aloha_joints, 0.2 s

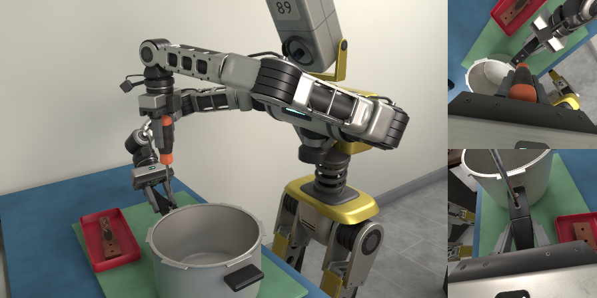R joints 78 53 -90 93 -53 55 -69, 461 -124 122, -3 74 -67, 100 3 0, 40. L joints 115 -8 -94 55 -66 98 7, 458 -83 321, 1 1 -100, -83 -55 -1, 35. Torso joints 457. Base. Camera 766 728 611, -47 -81 -35, -86 52 -3
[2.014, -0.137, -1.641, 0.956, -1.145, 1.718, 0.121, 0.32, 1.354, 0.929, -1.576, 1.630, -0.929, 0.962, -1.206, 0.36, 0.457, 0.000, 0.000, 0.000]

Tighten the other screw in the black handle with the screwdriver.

[1.979, -0.127, -1.590, 0.968, -1.194, 1.739, -0.388, 0.23, 1.353, 0.928, -1.575, 1.629, -0.926, 0.964, -1.209, 0.27, 0.456, 0.000, 0.000, 0.000]
